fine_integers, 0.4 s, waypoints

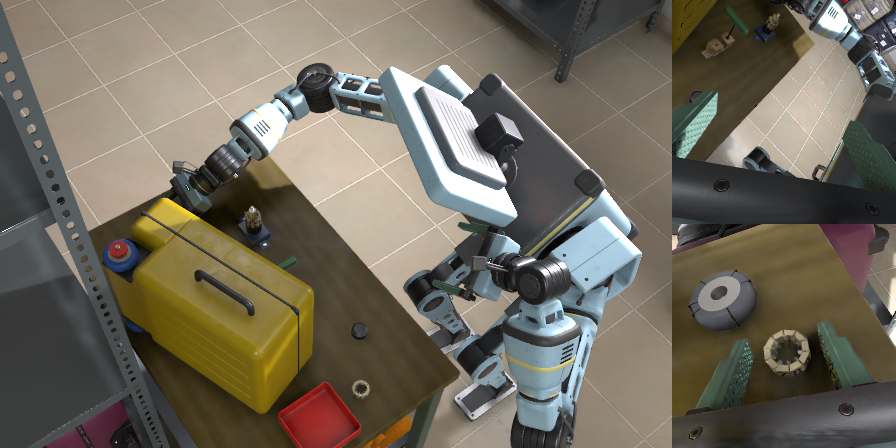R 710 -495 19, 84 -2 -54, -2 -100 0, 57. L 342 116 376, 20 -81 -55, -77 -47 42, 110. Base. Camera 1002 673 1630, -33 -48 -82, -85 53 4
70963,-49518,1921,27472,-372,15078,5747,34222,11581,37614,20671,-8733,7275,11000,0,0,0

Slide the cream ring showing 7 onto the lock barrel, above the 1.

71106,-49492,1581,27396,-342,15178,2947,34221,11582,37616,20669,-8732,7275,11000,5,-2,-3
